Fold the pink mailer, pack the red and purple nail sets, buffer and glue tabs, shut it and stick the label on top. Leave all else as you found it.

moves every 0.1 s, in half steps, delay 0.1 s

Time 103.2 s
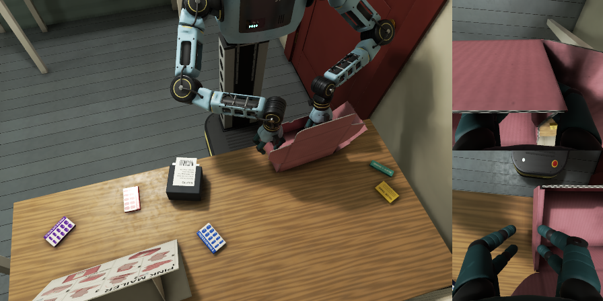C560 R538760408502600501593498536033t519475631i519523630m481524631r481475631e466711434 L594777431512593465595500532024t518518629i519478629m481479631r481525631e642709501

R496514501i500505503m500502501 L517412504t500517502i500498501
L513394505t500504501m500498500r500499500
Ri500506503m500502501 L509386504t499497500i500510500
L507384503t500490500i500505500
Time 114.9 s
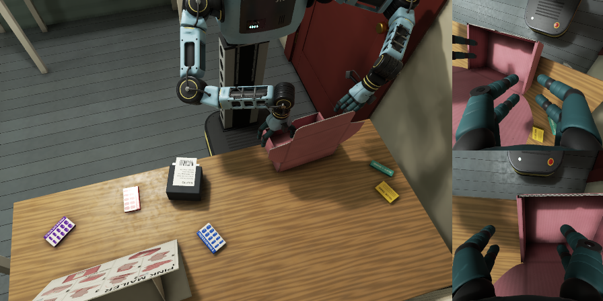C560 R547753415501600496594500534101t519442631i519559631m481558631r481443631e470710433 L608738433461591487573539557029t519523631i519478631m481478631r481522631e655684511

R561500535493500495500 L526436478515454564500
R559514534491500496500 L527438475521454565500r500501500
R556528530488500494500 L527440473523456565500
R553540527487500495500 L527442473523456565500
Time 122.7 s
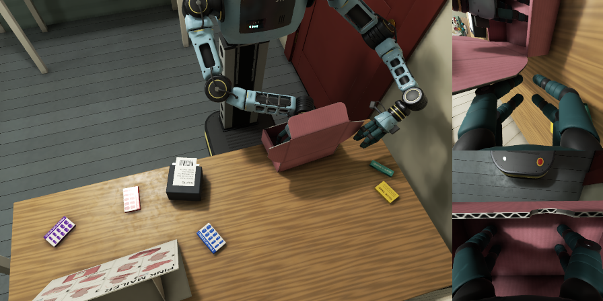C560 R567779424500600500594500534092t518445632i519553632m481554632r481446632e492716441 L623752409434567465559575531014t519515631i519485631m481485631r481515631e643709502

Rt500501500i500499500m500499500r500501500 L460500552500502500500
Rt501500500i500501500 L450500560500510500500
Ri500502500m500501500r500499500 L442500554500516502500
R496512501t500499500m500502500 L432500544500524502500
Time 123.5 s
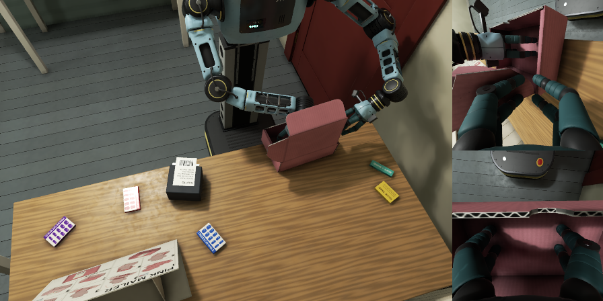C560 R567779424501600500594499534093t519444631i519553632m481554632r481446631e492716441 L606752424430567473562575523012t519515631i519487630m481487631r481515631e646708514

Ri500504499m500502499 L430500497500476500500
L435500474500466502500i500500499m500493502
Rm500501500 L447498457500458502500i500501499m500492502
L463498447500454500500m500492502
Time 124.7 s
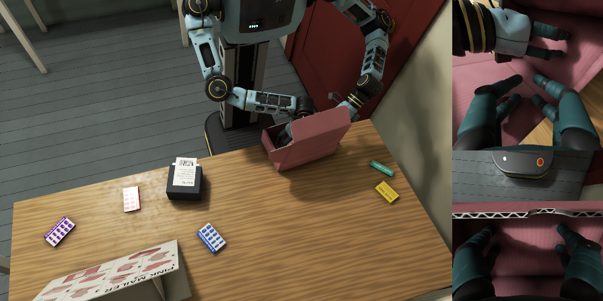C560 R567779424500600500594500534094t519444632i519554631m481556631r481445631e492716441 L593752418441567454553575541015t519515631i519485631m481481632r481515631e645710516

L531500546500536500500m500502500
L541500544500534500500m500503499e514478509
L552500541500530500500
L566500538500526500500m500502499
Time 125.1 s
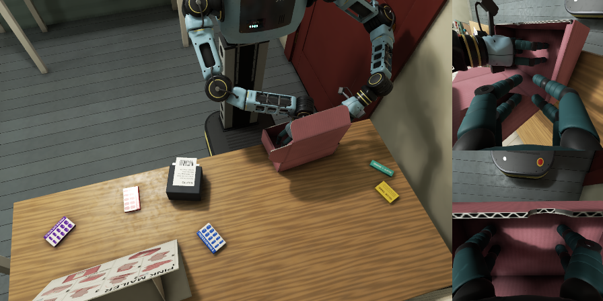C560 R567779424500600500594500534094t519444632i519554631m481556631r481445631e492716441 L599752426433567467560575530015t519515631i519485631m481483632r481515631e647707519

R492496502 L557496536503520495500t500512500i500488500m500489499r500513500
R486470503 L531488536507512486500t500524500i500476500m500477499r500525500
R483444506 L505480540509506475500t500534500i500466500m500466499r500535500
R477422507t500499500i500503500m500502500r500498500 L489476543510502471500t500533500i500466500m500466500r500534500
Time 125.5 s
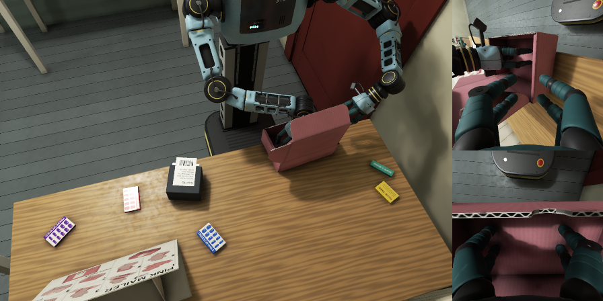C560 R566777424500600500594500534097t519443632i519556631m481556631r481444631e491717440 L607751432433570475566571525043t519531631i519471631m481471632r481529631e649702521

R473418508t500511500i500488500m500489500r500511500 L483480541511502469500m500475499
R473418508i500488500 L478486532512502471500m500482498
R470424503502500500500e475480479 L474494520512502471500m500493499
R465430498503500497500t500510499i500489499m500490499r500510499e467480479 L470500513512500471500m500498500
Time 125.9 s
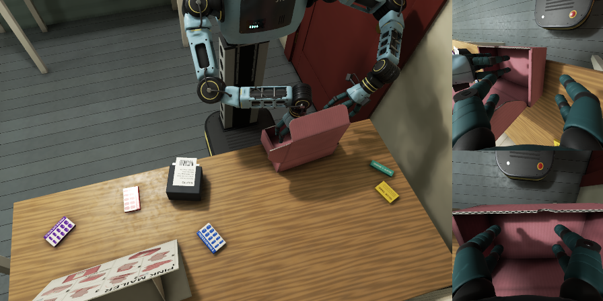C560 R562763426501600500594499534079t519452632i519548631m481548632r481452632e486715437 L605748439447582480578557528098t519558631i519444631m481441631r481557632e652695524

R454442486506502490500t500511500i500489500m500489500r500510500 L467504509512500471500m500501501
R441458476508502482500t500511500i500488500m500489500r500511500 L467504507511500469500
R430472464509502475500t500512500i500488500m500488500r500512500 L466504506511500469500m500501500
R423480460510502473500t500512500i500488500m500488500r500512500 L466504506511500469500
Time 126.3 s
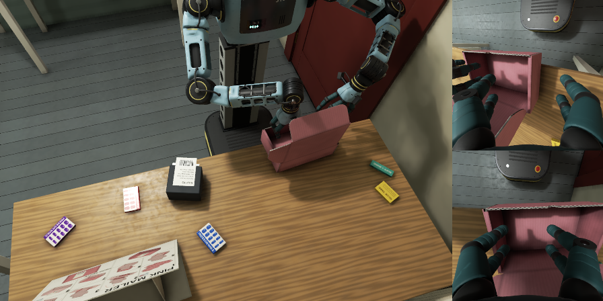C560 R554754423508600503594491533056t519464631i519536631m481537631r481462631e477712434 L600749440462592487586540532100t519558631i519442631m481441631r481558631e651698519

R423482458510502471500t500512500i500488500m500488500r500512500 L461506501510500471500
R423484458510502471500t500512500i500488500m500488500r500512500 L453506492509500475500
R425484458510504471500t500512500i500488500m500487500r500513500 L445508484507500478500
R426484455512504471500t500506500i500495500m500492500r500508500 L442508478506500480500
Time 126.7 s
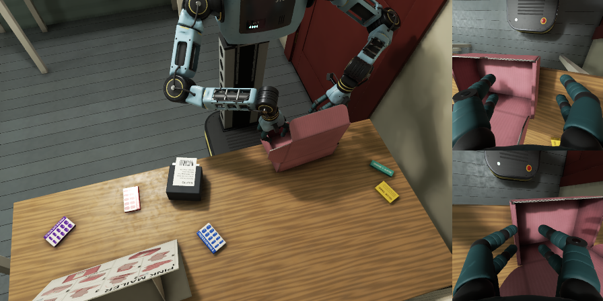C560 R542751416526596508591473531028t519479631i519523631m481524631r481476631e459713436 L594751440478597492591523534100t519558631i519442631m481442631r481558631e647704510

R431488450510504471500t500504500i500495500m500494500r500506500 L439508477506500480500
R440492442509504469500t500503499i500496499m500496499r500504499 L439508477506500480500
R445496437509506469500t500509497i500488496m500488496r500512496 L439506477506500480500
R448496434509506467500t500501500i500498500m500498500r500502500 L441508476506500480500
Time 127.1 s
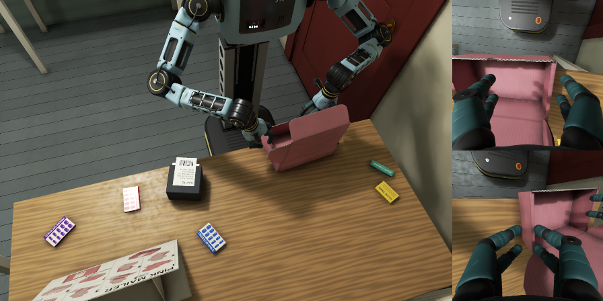C560 R531749407543589513585455527015t519485631i519516631m481516631r481484631e446712441 L584752436490599496593511534100t519558631i519442631m481442631r481558631e640710497

R448496432509508467500 L448514479505500485500
R448498432509508467500 L458526479504500489500
R460498431507508470500 L469538480503500493500
R482500430505506476500t500499500 L481548482
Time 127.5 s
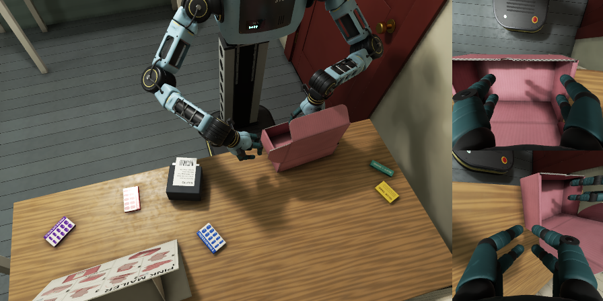C560 R523748395560579517576438520013t519486631i519514631m481514631r481486631e441711444 L576756432499600500594501535100t519558631i519442631m481442631r481558631e630714486

R504500427504506481500 L488552482
R520500426503506485500 L490556482
R528500426501506487500 L492556483
R530500425502504489500 L491558488
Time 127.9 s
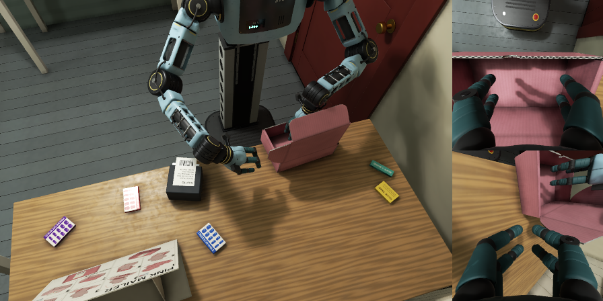C560 R523748382569570517568429516014t519485631i519515631m481515631r481485631e446711441 L573765428500600500594500535100t519558631i519442631m481442631r481558631e626716484

R539502446500504492500 L495558495
R553508482 L496556499
R567516516 L498552500
R573518533 L498546502
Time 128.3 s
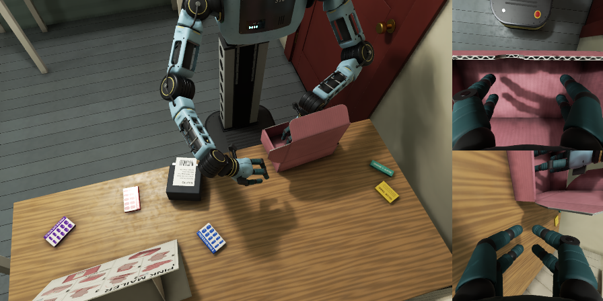C560 R530749373573566516565425514014t519485631i519515631m481515631r481485631e458710435 L572775426500600500594500535100t519558631i519442631m481442631r481558631e623718484

R560514531 L498534502
R537508520 L500520502
Lt500499500
hold
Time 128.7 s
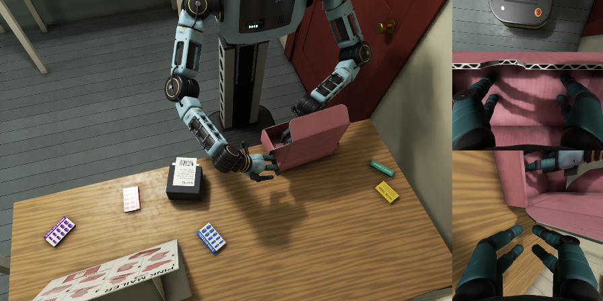C560 R539751378573567516565425514014t519485631i519515631m481515631r481485631e461712436 L572779426500600500594500535100t519559631i519442631m481442631r481558631e621719485

hold
Li500499500
R499500506
R494500528 Lt499498500
R489500552500496500500 Lm500501500
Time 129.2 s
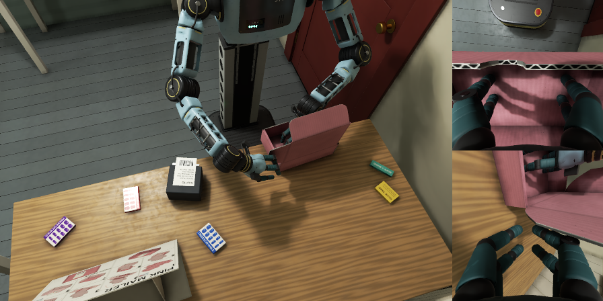C560 R539751378573567516565425514014t519485631i519515631m481515631r481485631e461713436 L572779426500600500594500535100t519559631i519442631m481442631r481558631e621720485

R491500570502490500500
R501500576502484500500
R517502576502480500500e481508515
R531500575500476500500 Lt500498501r500499501
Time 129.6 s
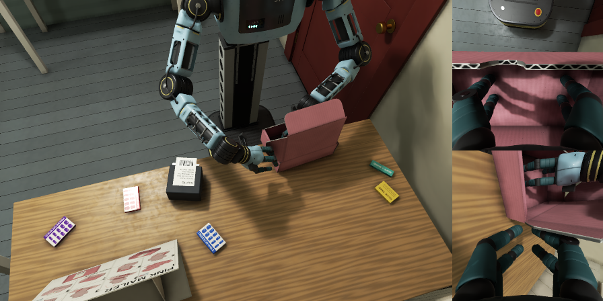C560 R538752388572567518565426517012t519485631i519513631m481515631r481485631e455716441 L572779426500600500594500534100t518558631i519442631m481442631r481559631e622720485

R530500577500482500500i500503501 L503512503500500500500r500498501
R527500576i500504501
R535500566502506500500i500505502
R549500553502520500500i500505502 Lt501498501m500500501
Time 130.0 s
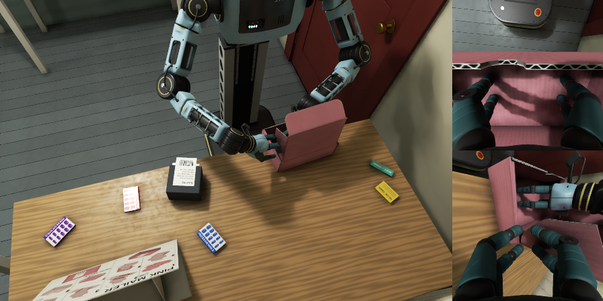C560 R542752401570567525563426523012t519485631i519513630m481513631r481485631e452717443 L572779426500600500594500534100t518558631i519442631m481442631r481558631e621720484

R563500533502532500500i500501501m500506502
R568498511500540500500i500499500m500507502
R565498489500544498500m500508502 Li500499500
R556498477500542498500i500499499m500508502 L500512502i500499500
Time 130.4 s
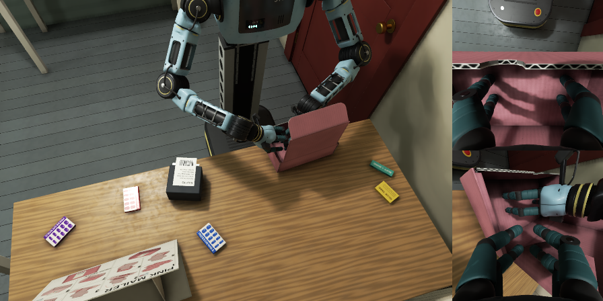C560 R551752407573567514566426512015t519485631i519516632m481511630r481485631e452721447 L572779426500600500594500534100t518558631i519442631m481442631r481558631e621719484

R536498479500530498500m500507502 Lm500501500
Rm500506502
Rm500505502 Lt500499500
R498500498500500500500
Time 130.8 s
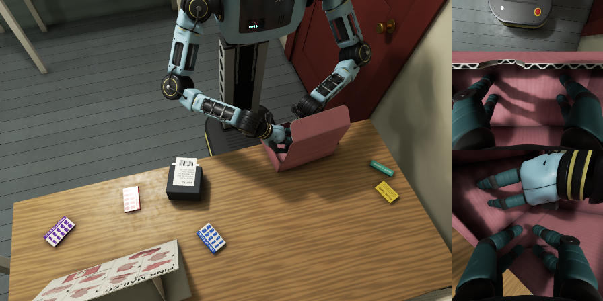C560 R558752404575567500567425500014t519485631i519515631m481516631r481485631e455723447 L572779426500600500594500534100t519558631i519442631m481442631r481558631e621719484

R483500506500488500500
R466500512500476500500m500502501
R452500515500468500500
R446502514500464500500m500499500
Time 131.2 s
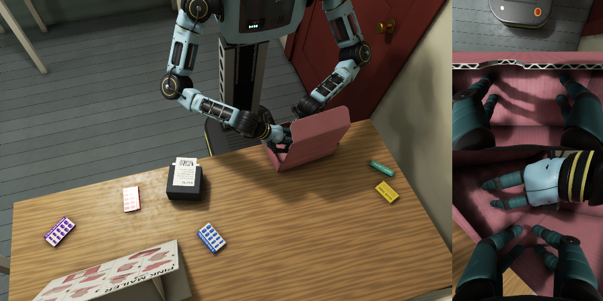C560 R556752405575567504566425503014t519485631i519515631m481519632r481485631e454722447 L572779426500600500594500534100t519558631i519442631m481442631r481558631e621719484

R441502509500464500500m500498499 Lr500498500
R437500502500468500500
R428500490500472500500m500498499 Lm500502500
R421494485499478504500t500494500i500506500m500504499r500494500 L500508500496500499500
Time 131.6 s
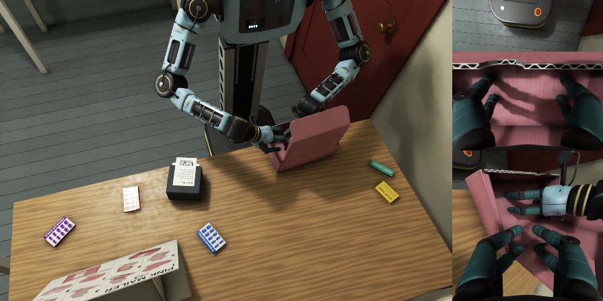C560 R546752407572566518564425516014t519485631i519515631m481517632r481485631e449720447 L572779426500600500594500534100t519558631i519442631m481442631r481558631e621719484

R411470497496498517500t500482500i500518500m500516499r500482500 L496494484478498493500
R405442515493518532500t500471500i500529500m500528500r500471500 L493480461456498485500t500500501
R403418524491528541500t500473500i500528500m500527500r500472500 L501476432447498481500t500499501m500500501r500500501
R406404519492530539500 L510478416451500482500m500499500r500501500
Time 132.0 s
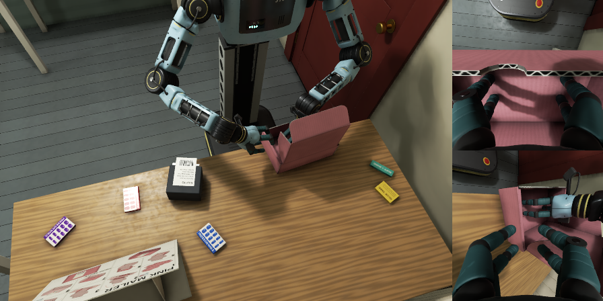C560 R532748405566573519570431520043t519469632i519529631m481529631r481472632e440714448 L572778423504599490594500535100t519558631i519441631m481443631r481557631e622720485

R412394508495526534500 L516488418467502489500t500500499i500501500
R417390496498522527500 L517494429
R422388489499520525500 L517498439493504497500
R423386487501518522500 L516498445498506498500
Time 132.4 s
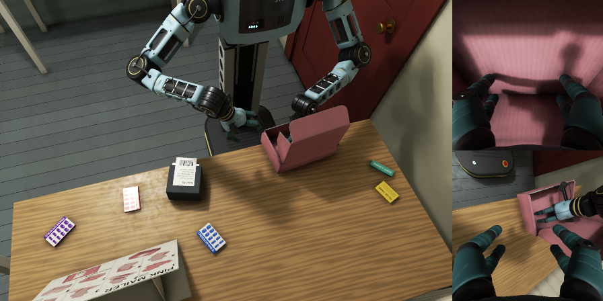C560 R516731407552585506585448510079t519452631i519547631m481547631r481453632e428703448 L574776409511594469594500534100t519557631i519441631m481442631r481558631e620718482

R421386487501518522500 L515496447498506500500
R422384489501518522500 L515496447498506500500
R422384489499518523500 L515498447
R426390488499518523500e492436483 L515498447498504500500
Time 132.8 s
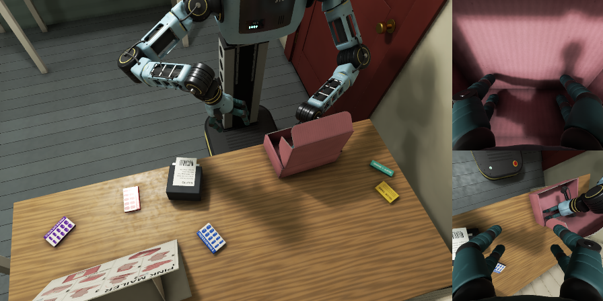C560 R502712404541591501591459500080t519452631i519548631m481548631r481453632e425693446 L576776399510594468595500531100t519558631i519442631m481442631r481558631e617716477

R447424492500514516500e497450486 L515498447498506500500
R473460498e498466492 L513498448
R492486502 L515498447498506500500
L513498450
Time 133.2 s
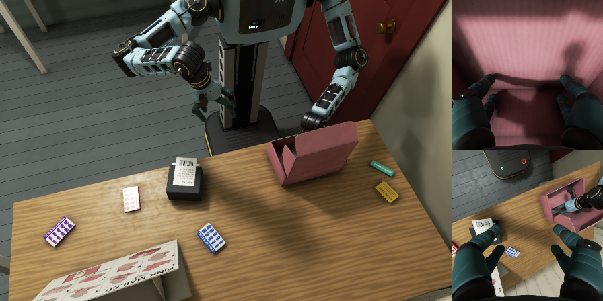C560 R492698402532595497594468492080t519452631i519548631m481548631r481453632e423684445 L578776390509594468596500528100t519558631i519442631m481442631r481558631e613714473

L511498467498504500500
L504494491500502500500t500494500i500505500m500505500r500495500
L494472538502500502500
L487444581509500502500t500494500i500505500m500505500r500495500e556500528
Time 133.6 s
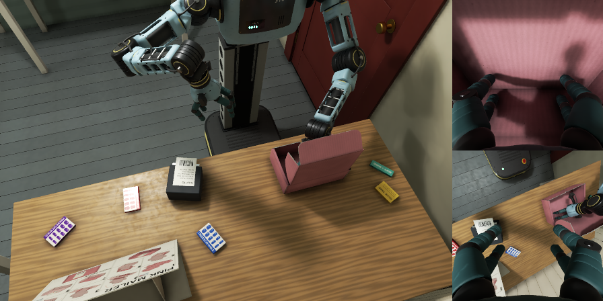C560 R492697402531595497595468491080t519452631i519548631m481548631r481453632e423684445 L580775384508594467597500526095t519555631i519444631m481444631r481556631e611712470

L490410601517500504500t500495500i500505500m500505500r500495500
L500386600526500506500i500505500m500505500r500495500
L517376593529498512500t500495501i500505501m500505501r500495501
L536378588528496514500t500487501i500518501m500518501r500482501
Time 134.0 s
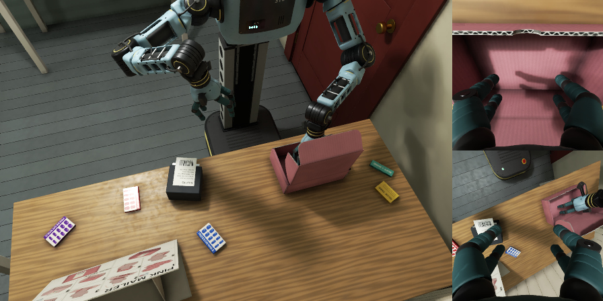C560 R492697402532595497594468492080t519452631i519548631m481548631r481453632e423684445 L578762397506596474596501526084t519549631i519449631m481449631r481551631e620711474

L565390588523492519500t500499500i500502500m500502500r500498500
L592404590516488525500
L609412590511486528500
L613414591509484529500t500503500
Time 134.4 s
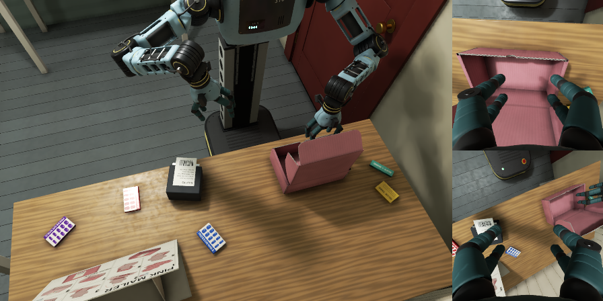C560 R492697402532595497594468492080t519452631i519548631m481548631r481453632e423684445 L587743412496599486595508531073t519545631i519456632m481456632r481544632e632706481

L610410588506484527500
L602404581506482525500m500499500
L580384566502480520500r500501500
L557364551502478516500e541430544
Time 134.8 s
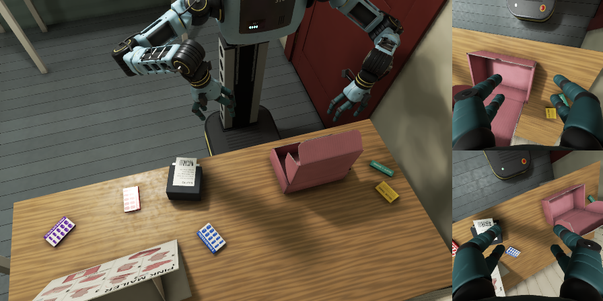C560 R492697402532595497594468492080t519452631i519548631m481548631r481453632e423684445 L605728427481597487589523540079t519548631i519453631m481453631r481547631e647700499

L542350540498476511500e532420525
L532354534498476509500e527418519
L522394524499482506500e517442513
L511444514
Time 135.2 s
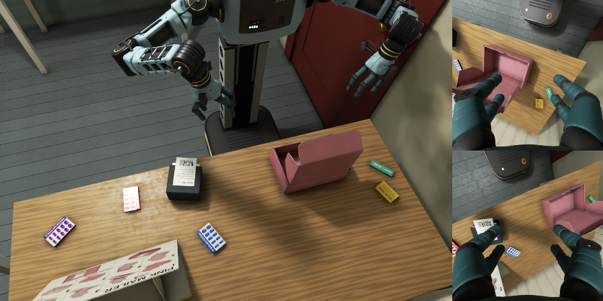C560 R492697402531595497595468492080t519452631i519548631m481548631r481453632e423684445 L614704434476596483581530551079t519548631i519452631m481452631r481548631e653687506

hold
hold
hold
hold
